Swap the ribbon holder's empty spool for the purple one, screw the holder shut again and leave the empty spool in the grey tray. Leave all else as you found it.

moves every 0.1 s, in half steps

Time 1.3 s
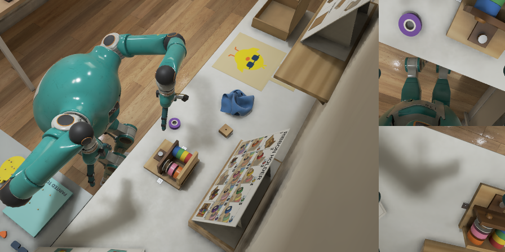C558 R423759368500600500521500598126t500425646i512574647m488574647e367736334 L484762428500600500478500402126t500575645i512426647m488426647e491734497

hold
R500496500 L500494500
R499484501e497484500 L500482500e497484500
R497470500e493470501 L497468500e494470500
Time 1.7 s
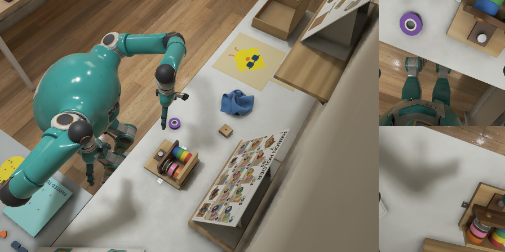C558 R423756368500600500521500598126t500425646i512574647m488574647e368735334 L484759428500600500478500402126t500575645i512426647m488426647e491733497

R497460500500500497500e496464501 L497456500499500499500e490458501
R499450501e503462500 L499448501e489452500
R496446501499500496500e497460500 L500448500500500497500e489450500
R491444503499500493500e487456504 L500454500e487452501
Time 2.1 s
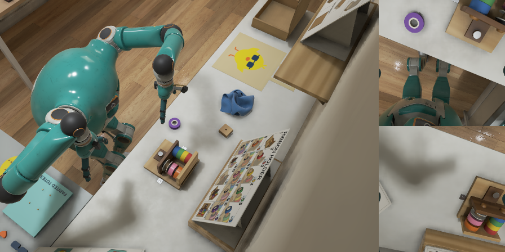C558 R422745368503600499521500598126t500425646i512574647m488574647e367727334 L484748428502600499478500402126t500575645i512426647m488426647e488722497

R486444502499500493500e480456505 L499458501e489454502
R497458500500500500500e496458501 L497458500e487454504
R510472499500500506500e511460498 L499458499e487452504
R507466499500500503500e507458499 L500460500e486452505
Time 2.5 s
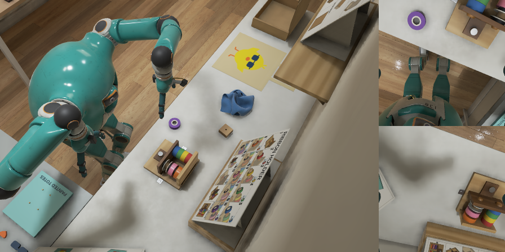C558 R422736368502600499521500598126t500425646i512574647m488574647e366717334 L483738428502600499478500402126t500575645i512426647m488426647e486712497

R501458499500500500500e499454501 L501458501e483450505
R501458499500500503500e501452501 L499458501e480450505
R503466500e506456500 L500464500e477454505
R506478500500500503500e497458503 L504480499e477460505
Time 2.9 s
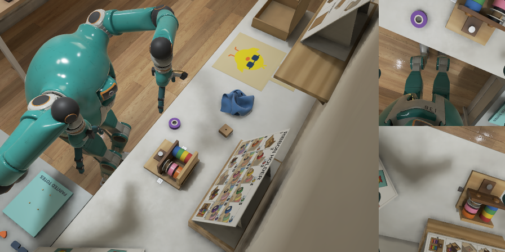C558 R422727368501600499521500598126t500425646i512574647m488574647e367707334 L483730428501600499478500402126t500575645i512426647m488426647e481701498

R507490499500500503500e497472503 L507496499500500503500e486480502
R506502497 L506508500
R503504500501500501500
R500498500 L500494500500500500500
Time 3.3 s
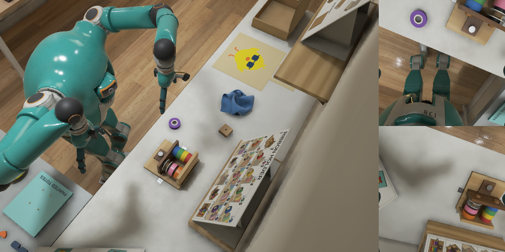C558 R423727368499600500521500598126t500425646i512574647m488574647e367704335 L485731428500600500478500402126t500575645i512426647m488426647e480699499

L497492500
hold
B499501496
B498505486
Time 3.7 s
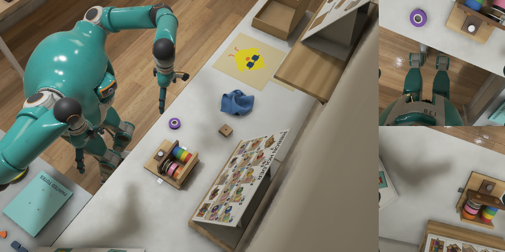C558 R422727367499600500522500597126t500425646i512574647m488574647e366704335 L484731427499600500478500403126t500575645i512426647m488426647e480699498

B496511471
B494517456
B492522444
B491525436
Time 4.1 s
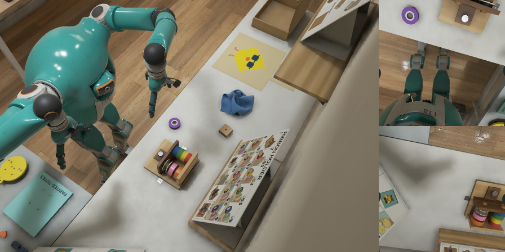C558 R406727372499600500536500593126t500425646i512574647m488574647e349704345 L476731422499600500464500407126t500575645i512426647m488426647e482699493

B491527431
B491527430
B491526432
B491524438
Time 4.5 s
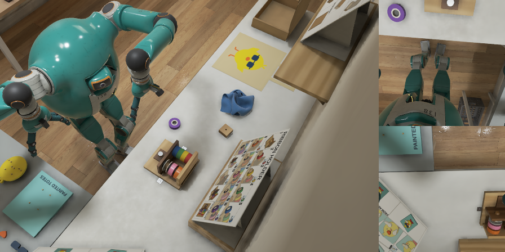C558 R384727382500600500555500584126t500425646i512574647m488574647e322704368 L463731416500600500445500416126t500575645i512426647m488426647e483699484

B493520447
B495515459
L502500496 B496510474
B498504489
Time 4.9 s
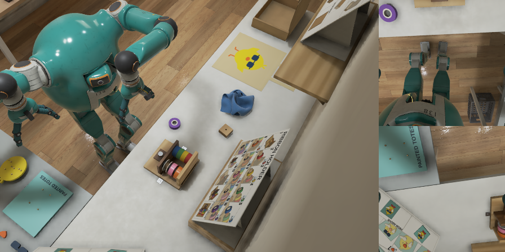C558 R374727388500600500564500577126t500425646i512574647m488574647e309704384 L456731414500600500436500423126t500575645i512426647m488426647e484699479

hold
hold
hold
hold
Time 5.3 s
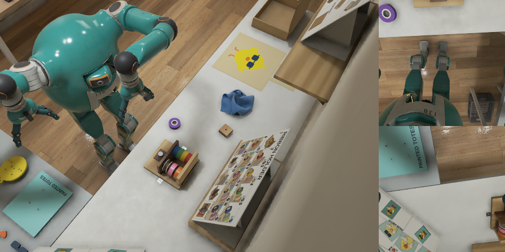C558 R374727388499600500563500577126t500425646i512574647m488574647e309704384 L456731413500600500436500423126t500575645i512426647m488426647e484699479

hold
hold
hold
E501501
E516517
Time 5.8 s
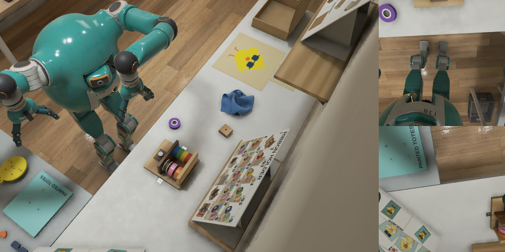C558 R374727388499600500563500577126t500425646i512574647m488574647e309704384 L456731414500600500436500423126t500575645i512426647m488426647e484699479

E542545
E572577
E591598
E592599
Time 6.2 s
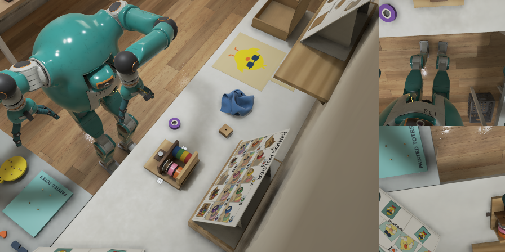C558 R374727388499600500563500577126t500425646i512574647m488574647e309704384 L456731414500600500436500423126t500575645i512426647m488426647e484699479

E573579
E544547
hold
hold
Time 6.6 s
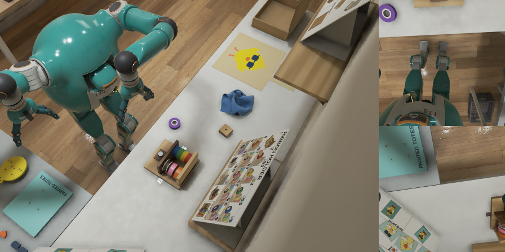C558 R374727388500600500563500577126t500425646i512574647m488574647e309704384 L456731414500600500436500423126t500575645i512426647m488426647e484699479

hold
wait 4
R501502502
R503504503502498499500
R505506506506496498500
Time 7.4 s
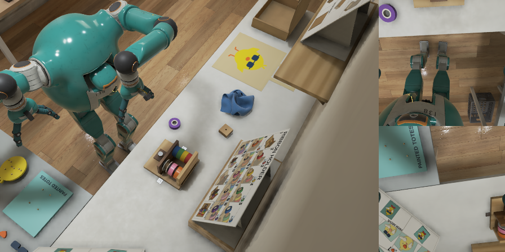C558 R374727388500600501563500578126t500425646i512574647m488574647e309704384 L456731414500600500436500423126t500575645i512426647m488426647e484699479

R508508509507494496500
R511510512509492495500
R512512516513492494500
R514514519515492492500
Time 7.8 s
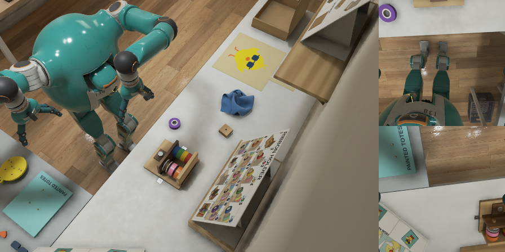C558 R376729391503600508559491581126t500425646i512574647m488574647e308704385 L456731414500600500436500423126t500575645i512426647m488426647e484699479

R516516521516490491500
R518518524519488489500
R521518530521488487500e494510500
R522516531522488486500e496512498
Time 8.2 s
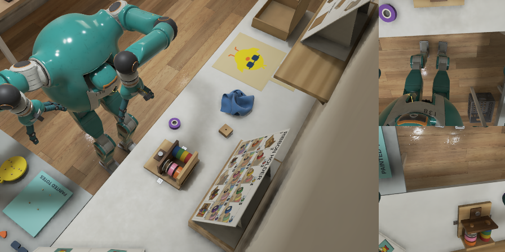C558 R381733397509597523551476583126t500425646i512574647m488574647e306706385 L456730414500600500436500423126t500575645i512426647m488426647e484699479

R526514533525488483500e493514498
R527514534528490481500e490514501
R530512535528492478500e489514502
R533508538531492475500e489516502
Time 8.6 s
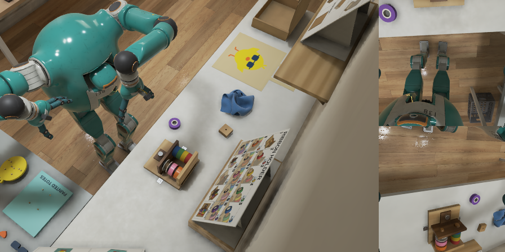C558 R387736405520588543539453579126t500425646i512574647m488574647e305708385 L456730414500600500436500423126t500575645i512426647m488426647e483699479

R534504536533494474500e490518501
R537500534533498471500e489520502
R540494531535500470500e490520501
R542492527535504470500e487522501
